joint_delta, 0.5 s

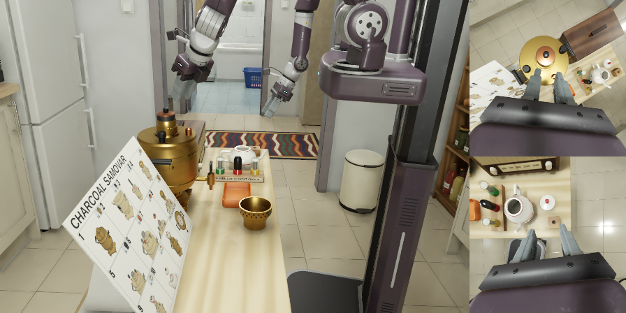R joints 31 5 95 78 126 29 3, 342 -259 185, 47 17 -87, 35 -94 0, 46. L joints 15 25 23 106 85 20 58, 508 229 356, 46 -24 -86, -45 -89 1, 28. Torso joints 850. Base. Camera 122 1208 608, 21 -90 -38, -97 -24 2

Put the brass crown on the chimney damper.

R499500500500501500500500 L606404811439748549127500 B500500500
